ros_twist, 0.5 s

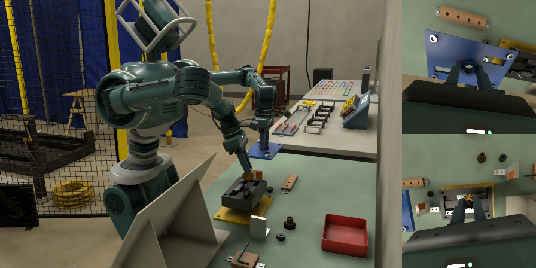R 397 -22 985, 38 5 -92, 14 -99 0, 19. L 383 228 985, 0 0 -100, -1 -100 0, 36. Base. Camera 755 -1127 1434, -41 87 -27, 91 42 -3

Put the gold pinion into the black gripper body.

right_twist: {linear: {x: -0.029, y: 0.036, z: -0.053}, angular: {x: 0.00, y: 0.00, z: 0.04}}
right_gripper: {position: 0.000}
left_twist: {linear: {x: 0.000, y: 0.000, z: 0.000}, angular: {x: 0.00, y: 0.00, z: 0.00}}
left_gripper: {position: 0.000}
cmd_vel: {linear: {x: 0.000, y: 0.000}, angular: {z: 0.000}}
